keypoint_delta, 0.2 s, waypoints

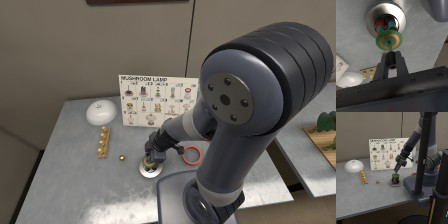R -84 611 223, -45 89 -5, 12 0 -99, 18. Base. Head -7 53. Camera 750, 0 80 60, 100 0 0

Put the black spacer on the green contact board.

R500502501501499481497499517 B500500500
